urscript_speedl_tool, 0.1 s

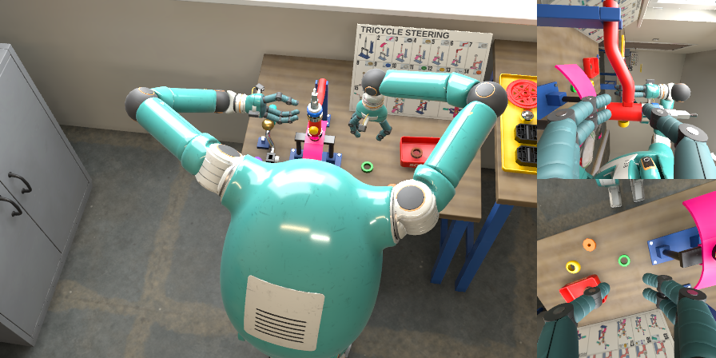R 199 1514 1073, 0 100 0, -92 0 39, 45, tips 0 -32 146, 12 30 147, -12 30 147. L -23 1486 1155, 99 2 -16, 2 -100 -1, 42, tips 0 30 146, 12 -29 147, -12 -29 147. Base. Camera 1704, -6 85 52, 100 7 0

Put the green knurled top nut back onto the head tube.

speedl(in_tool([-0.004, -0.021, 0.245, 0.00, 0.01, -0.72]), a=5) # right
rq_move(164) # right
set_thumb([0.000, 0.000, 0.000]) # right
set_index([0.000, 0.000, 0.000]) # right
set_middle([0.000, 0.000, 0.000]) # right
speedl(in_tool([0.000, 0.000, 0.000, 0.00, 0.00, 0.00]), a=5) # left
rq_move(170) # left
set_thumb([0.000, 0.000, 0.000]) # left
set_index([0.000, 0.000, 0.000]) # left
set_middle([0.000, 0.000, 0.000]) # left
set_base([0.000, 0.000, 0.00])
